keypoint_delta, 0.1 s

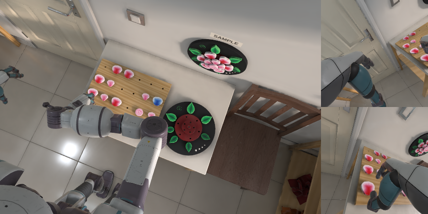R -395 1353 318, 0 100 0, 68 0 73, 29, tips 24 24 134, 25 93 135, 9 54 93. L -702 1177 370, 0 100 1, -36 1 -93, 119, tips 22 14 152, 30 -130 154, 6 -130 154. Base. Camera 1412, 0 97 23, 100 0 0

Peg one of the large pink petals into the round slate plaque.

R489511504499500501498500502t500500500i500500500m500500500 L501500500499500500499499500 B500500500
